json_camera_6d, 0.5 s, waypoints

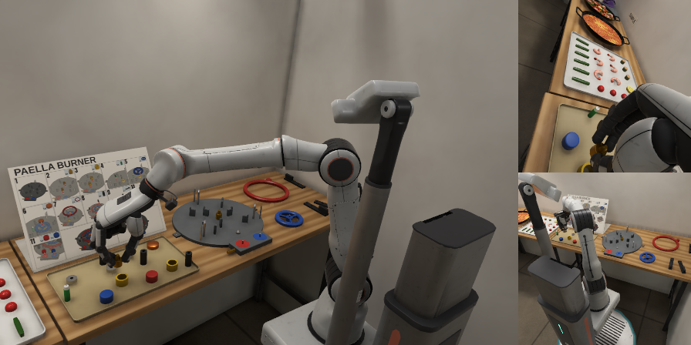R -370 222 1038, -13 91 39, -95 0 -32, 12, tips 21 50 176, 34 84 178, 8 84 177, -15 61 80, -32 59 73. Base. Camera 760, 12 -91 -39
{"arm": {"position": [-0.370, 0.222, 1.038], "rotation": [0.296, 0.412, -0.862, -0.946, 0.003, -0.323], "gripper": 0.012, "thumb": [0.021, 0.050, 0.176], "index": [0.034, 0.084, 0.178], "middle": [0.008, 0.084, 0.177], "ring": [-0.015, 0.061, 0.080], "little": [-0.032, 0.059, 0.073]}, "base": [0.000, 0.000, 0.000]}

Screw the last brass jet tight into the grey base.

{"arm": {"position": [-0.240, 0.181, 1.176], "rotation": [0.582, 0.377, -0.721, -0.805, 0.143, -0.575], "gripper": 0.001, "thumb": [0.023, 0.070, 0.169], "index": [0.032, 0.073, 0.174], "middle": [0.008, 0.075, 0.174], "ring": [-0.015, 0.061, 0.080], "little": [-0.030, 0.059, 0.073]}, "base": [0.000, 0.000, 0.000]}
